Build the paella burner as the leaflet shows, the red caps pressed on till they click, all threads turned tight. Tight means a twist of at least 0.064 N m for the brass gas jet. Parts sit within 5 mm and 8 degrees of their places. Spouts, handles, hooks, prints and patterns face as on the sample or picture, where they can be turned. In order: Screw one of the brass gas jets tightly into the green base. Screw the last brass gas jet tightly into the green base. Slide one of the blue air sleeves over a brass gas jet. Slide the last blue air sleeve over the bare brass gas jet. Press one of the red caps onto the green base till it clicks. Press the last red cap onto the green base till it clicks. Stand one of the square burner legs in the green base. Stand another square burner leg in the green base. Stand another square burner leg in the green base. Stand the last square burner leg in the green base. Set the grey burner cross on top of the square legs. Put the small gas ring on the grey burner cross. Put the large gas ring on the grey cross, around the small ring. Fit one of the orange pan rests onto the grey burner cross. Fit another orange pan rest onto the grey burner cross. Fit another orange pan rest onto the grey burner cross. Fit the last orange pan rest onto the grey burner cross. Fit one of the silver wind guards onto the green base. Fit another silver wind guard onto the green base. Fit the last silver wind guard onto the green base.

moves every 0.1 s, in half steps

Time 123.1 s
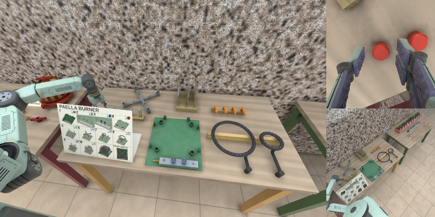C546 R389683427500600500437500422048e313615378

Re516442488
Re513458490
hold
hold
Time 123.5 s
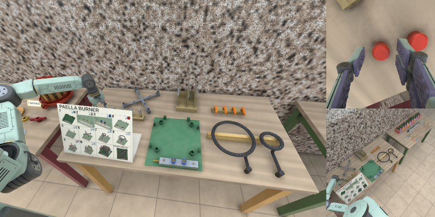C546 R389683427500600500437500422048e316606376

hold
R493506505
R487514510e488526504
R487526510e485544508
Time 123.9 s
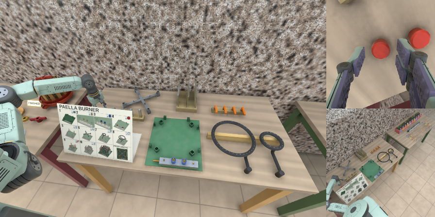C546 R387685428500600500437500422048e315608377

R493534505498500500460e489542510
R498530502500500500460e497522506
R500522500500500500460
R500510500500500500460
